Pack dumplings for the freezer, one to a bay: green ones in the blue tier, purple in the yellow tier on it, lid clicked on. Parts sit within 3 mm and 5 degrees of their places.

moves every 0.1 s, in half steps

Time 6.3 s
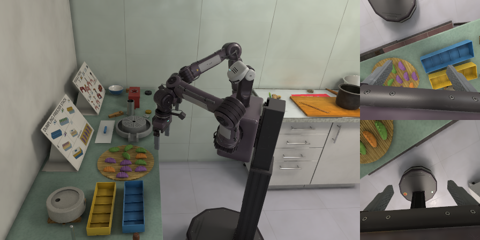C530 R502706624500600500533500595110e579613647 L491688524500600500467500405110e555622483

R503498501 L503498501
B502497498
B509490493
B518480486
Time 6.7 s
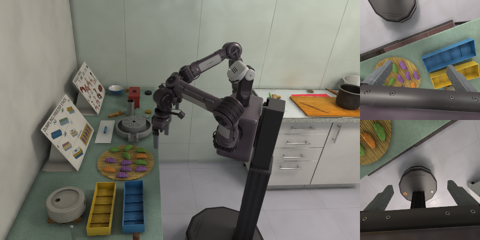C530 R502706628500600501534499594110e579613649 L489688528500600501466501406110e553622485

B526470479
B532462474
R501502509 B537457470
B539453468
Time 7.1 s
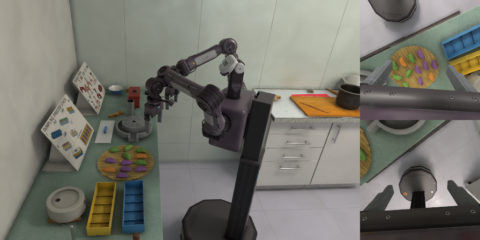C530 R498707659500600500542500591110e577613670 L477688560500600500458500409110e539622509

B539452467
B538454468
L506498498 B536458470
B531464474
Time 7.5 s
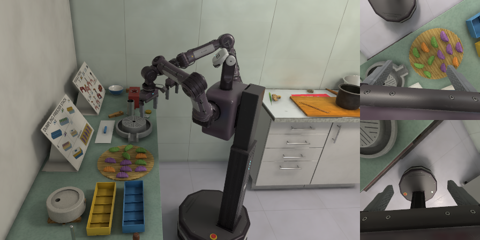C530 R498706692500600500550500587110e578613696 L468688596500600500450500413110e524622539

B524471480
B517480486
B509490493
hold
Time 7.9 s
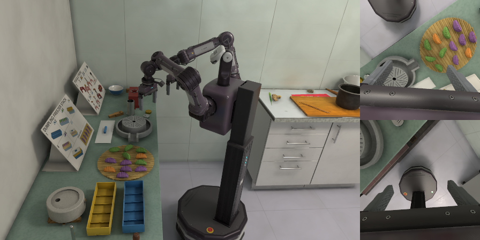C530 R499706706500600500553500585110e579613709 L466687611500600500447500415110e518622555

hold
hold
hold
hold
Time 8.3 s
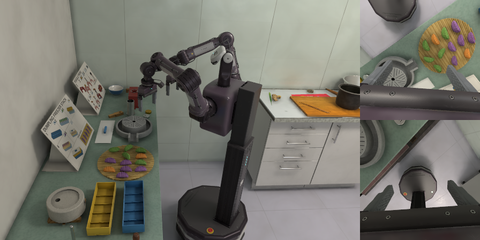C530 R499706703500600500553500585110e579613708 L465688609500600500447500415110e518622554

hold
hold
hold
hold
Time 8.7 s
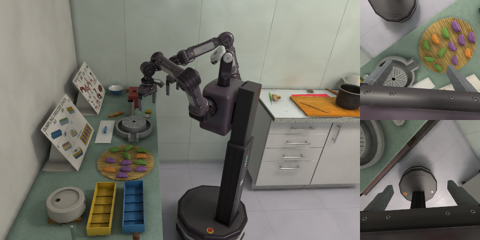C530 R499706704500600500553500585110e579613709 L466688609500600500447500415110e518622555

L503502501500500500460
L498522501500498500460e496502500
L494546499498494501460e492506495
L491570497498484501500e474520486
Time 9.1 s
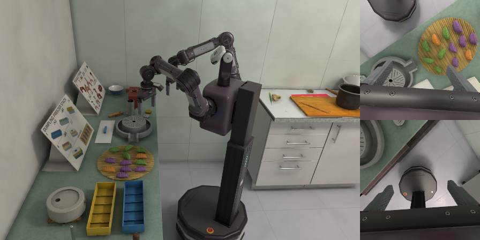C530 R499706704500600500553500585110e579613709 L464695609500600499450500413103e517623554

L487588494500474500500e457534478
L484600494501468502460
L485604495501464502461
L485604495501462502500
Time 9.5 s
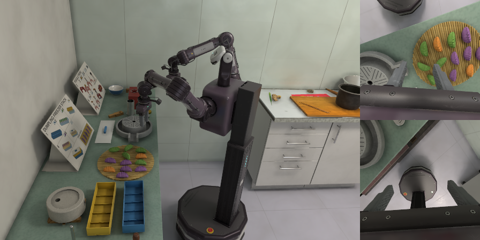C530 R499706704500600500553500585110e579613709 L460717608500600500474500404046e507632549

L485604495501464502500
L488600496500468500500
L488594496498474501500e450542504
L491576497499484503500e460536504
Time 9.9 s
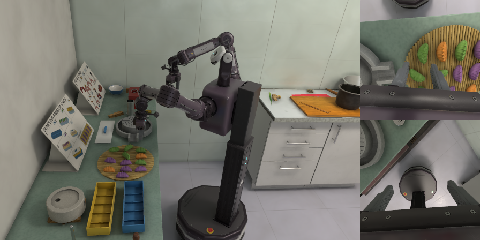C530 R499706704500600500553500585110e579613709 L457740607501600499496499400043e496641549

L496556498501494502500e474522505
L500528500
L503506501
hold
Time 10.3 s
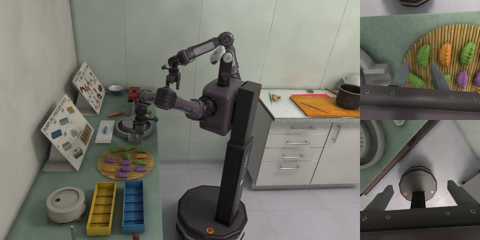C530 R499706704500600500553500585110e579613709 L456745606500600500497500400043e493644549

hold
hold
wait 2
L504496500
hold
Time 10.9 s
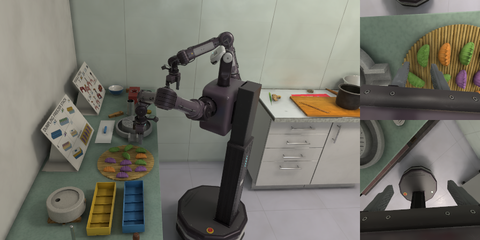C530 R499706704500600500553500585110e579613709 L456745606500600500497500400043e493644549

hold
L503498501
hold
L503508498
L505526490
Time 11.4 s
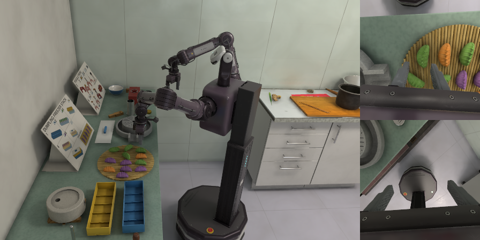C530 R499706704500600500553500585110e579613709 L457746606500600500497500400043e493644549

L504544488
L503552493
L503544498
L503524501
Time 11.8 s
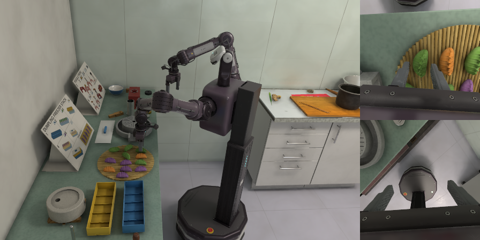C530 R499706704500600500553500585110e579613709 L457757604500600500497500400043e489649549

L501510502
L501508502
L503506501500500500477
hold
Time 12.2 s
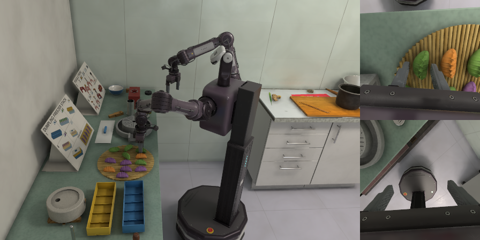C530 R499706704500600500553500585110e579613709 L457758605500600500497500400043e488649550

hold
hold
hold
hold
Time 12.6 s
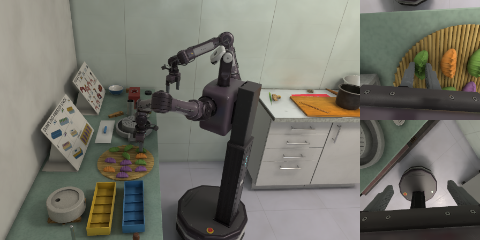C530 R499706704500600500553500585110e579613709 L457758605500600500497500400020e488649550

hold
hold
L503484501
L503456501
L500430486
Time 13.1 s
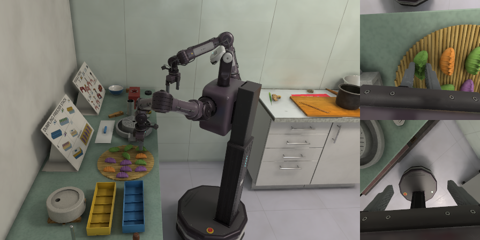C530 R499706704500600500553500585110e579613709 L457756605500600500497500400020e490648549

L499418458500498500500
L497434426500496500500e562490453
L496468393500494500500e569492456
L496492375498492501500e572488464
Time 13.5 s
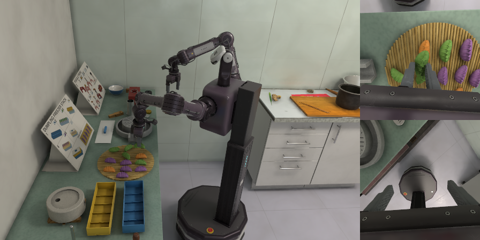C530 R499706704500600500553500585110e579613709 L456742589500600500499500400020e504646538

L496498372498490501500e569480477
L501498371497490499500e562474489
L503498372497490499500e552476495
L506496373500492500500e544480498
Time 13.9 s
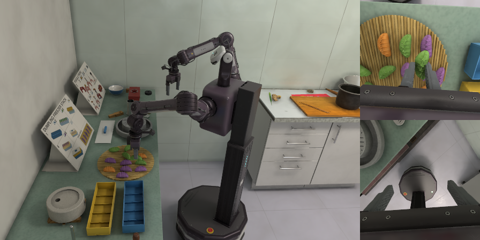C530 R499706704500600500553500585110e579613709 L455742565500600500506500400020e519641535

L508496371500492500500e534484502
L509498373498492501500e523488502
L512498378498492501500e515492502
L515504393498494501500
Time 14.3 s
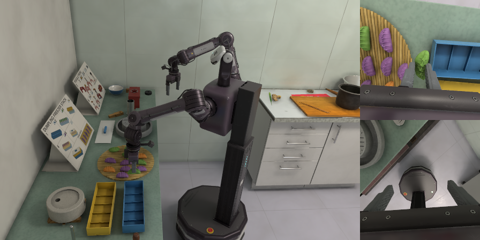C530 R499706704500600500553500585110e579613709 L456742533500600500513500401020e525638535

L513514420
L508516452
L505508482
hold
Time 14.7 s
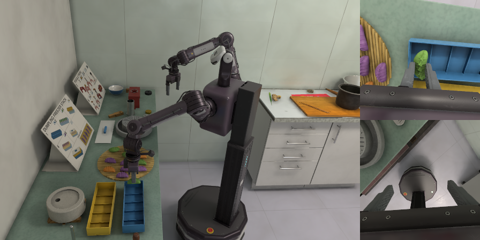C530 R499706704500600500553500585110e579613709 L458745521500600500514500401020e525639534

hold
hold
hold
L502498499
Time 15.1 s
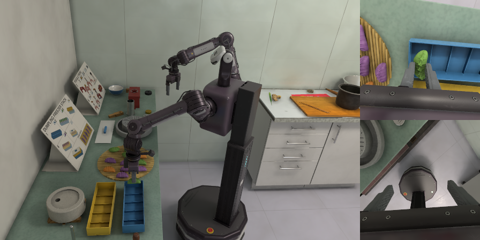C530 R499706704500600500553500585110e579613709 L458744521500600500514500401020e525639534

hold
hold
L503520501
L502540499500502500500
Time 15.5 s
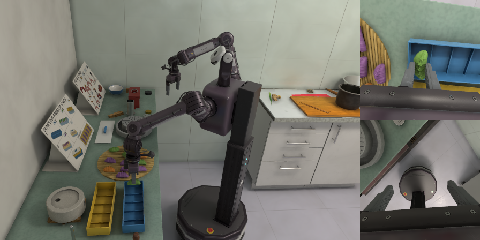C530 R499706704500600500553500585110e579613709 L458748521500600500514500401020e525640534

L501550497
L502550499
L503536501
L503518501
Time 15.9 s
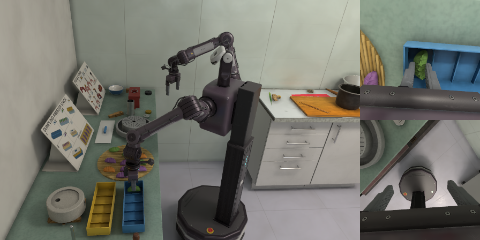C530 R499706704500600500553500585110e579613709 L458757521500600500513500401020e521645532

L501508502
L503506501500500500511
L503504501
hold
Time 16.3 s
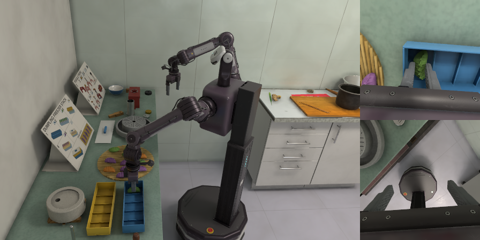C530 R499706704500600500553500585110e579613709 L458759521500600500513500401020e520646531

hold
hold
hold
L503494501
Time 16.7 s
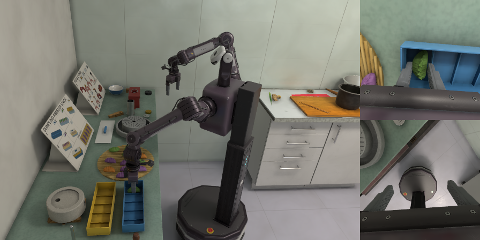C530 R499706704500600500553500585110e579613709 L458759521500600500513500401031e520646531

L503474501
L502450503
L498428515500502500500
L492422536500506500511
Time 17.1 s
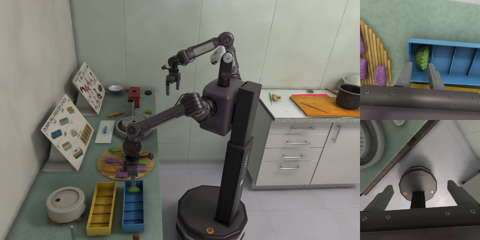C530 R499706704500600500553500585110e579613709 L457749522500600500512500401031e523642533

L482444568500520500500e496474519
L473474596500536500500
L469492608500546500500
L469498608500550500500
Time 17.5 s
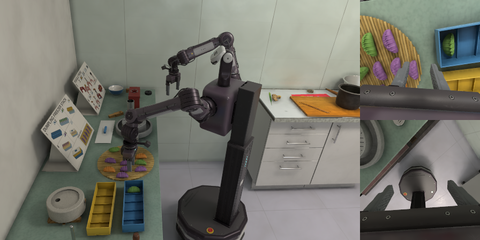C530 R499706704500600500553500585110e579613709 L451742544500600499483499401042e520638537

L472500608500550500500
L473502610501552502500
L470504609503552501500e437510524
L470504609502550499500e432506534
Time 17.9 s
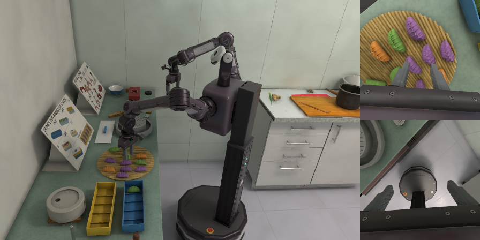C530 R499706704500600500553500585110e579613709 L445742565500600500451500413042e509640540

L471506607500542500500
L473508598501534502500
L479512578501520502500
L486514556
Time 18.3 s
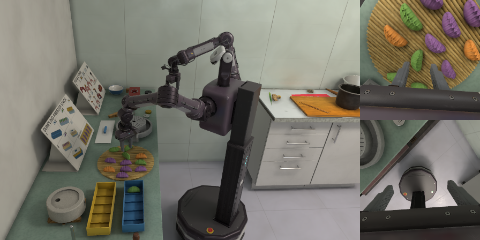C530 R499706704500600500553500585110e579613709 L438745587500600499430500428042e496642549

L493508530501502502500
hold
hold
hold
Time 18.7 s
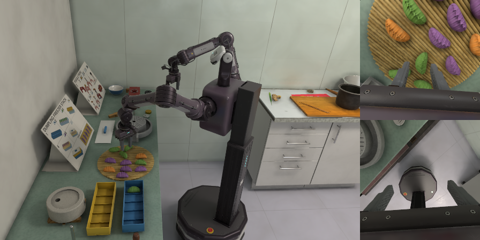C530 R499706704500600500553500585110e579613709 L437746589500600500430500429042e493642550

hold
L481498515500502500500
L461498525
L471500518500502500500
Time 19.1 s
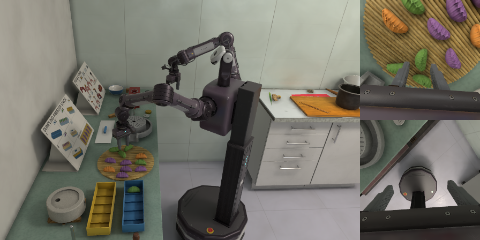C530 R499706704500600500553500585110e579613709 L432746592500600500429500429042e490642554

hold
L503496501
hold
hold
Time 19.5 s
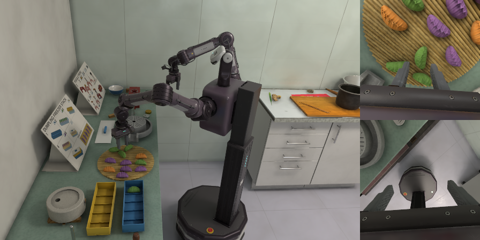C530 R499706704500600500553500585110e579613709 L432746593500600500429500430042e489642555

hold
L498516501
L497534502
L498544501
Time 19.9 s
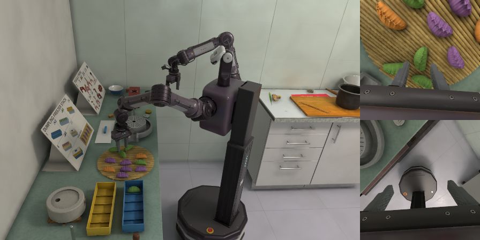C530 R499706704500600500553500585110e579613709 L431751593500600500429500430042e487644556

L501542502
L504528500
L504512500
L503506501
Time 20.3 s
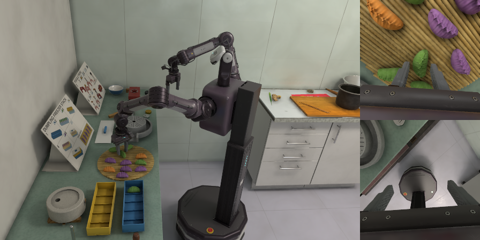C530 R499706704500600500553500585110e579613709 L431757593500600500429500430042e485647557

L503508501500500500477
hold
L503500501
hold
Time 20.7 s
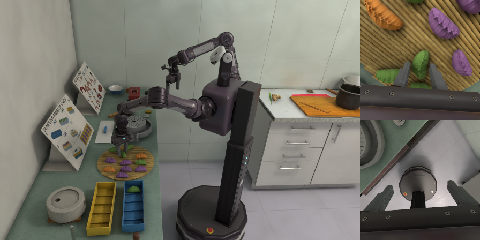C530 R499706704500600500553500585110e579613709 L431758593500600500429500430038e484648557

hold
hold
L503494501
L503472501
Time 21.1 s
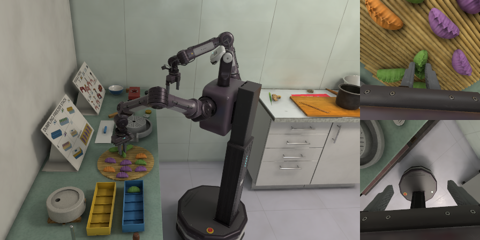C530 R499706704500600500553500585110e579613709 L431757593500600500429500430020e484647557

L504446495e517474501
L512432474500498500500e534470486
L521430448500492500500e547476465
L531450418500480500500e555490448
